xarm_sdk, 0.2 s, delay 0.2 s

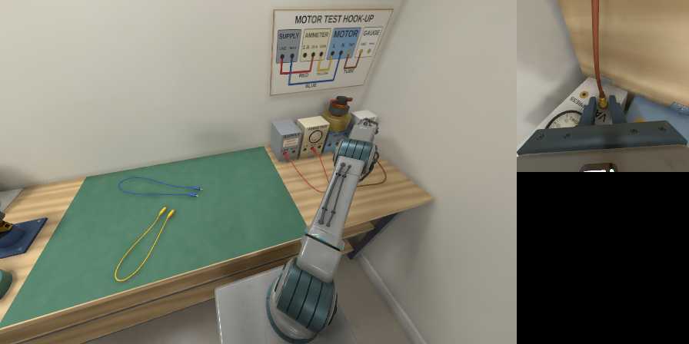R 626 -641 62, 49 -50 -71, 1 82 -57, 24. Base. Camera 2 126 609, 69 -21 -70, -29 -96 0
arm.set_servo_cartesian([625.6, -640.9, 61.7, -141.3, 23.8, -162.8])
arm.set_gripper_position(183)
base.move(0.0, 0.0, 0.0)

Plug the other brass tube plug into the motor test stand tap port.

arm.set_servo_cartesian([604.2, -627.0, 79.6, -141.8, 24.0, -162.5])
